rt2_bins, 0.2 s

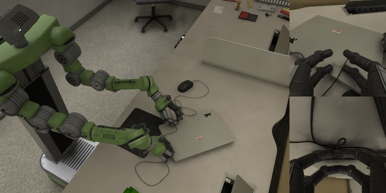R 788 27 20, 41 46 -79, -75 67 0, 10, tips 18 -13 131, 18 13 131, -18 4 132, -18 -5 131. L 754 190 50, 81 -21 -54, -25 -97 0, 20, tips 18 18 146, 18 -18 147, -18 -18 146, -18 18 146. Camera 1016 -528 1075, -36 57 -74, 87 48 -5

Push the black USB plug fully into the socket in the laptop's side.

0 129 128 128 128 128 128 255 128 128 129 128 128 128 128 129 129 128 128 128 128 128 128 128 128 128 213 128 128 128 128 128 128 128 128 128 128 128 128
